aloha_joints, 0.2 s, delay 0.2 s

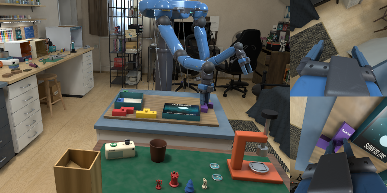R joints 13 47 46 0 -93 -11, 675 -356 64, 0 0 -100, -3 -100 0, 32. L joints 10 11 117 0 -99 0, 563 303 152, 49 9 -87, 18 -98 0, 94. Torso joints 660. Base. Camera 1590 -1523 592, -75 57 -33, 60 80 2
[0.179, 0.199, 2.045, 0.001, -1.720, 0.004, 1.00, 0.232, 0.827, 0.803, 0.002, -1.631, -0.201, 0.34, 0.660, 0.000, 0.000, 0.000]

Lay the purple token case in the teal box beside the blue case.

[0.179, 0.199, 2.045, 0.001, -1.720, 0.004, 1.00, 0.232, 0.830, 0.784, 0.002, -1.615, -0.200, 0.00, 0.660, 0.000, 0.000, 0.000]
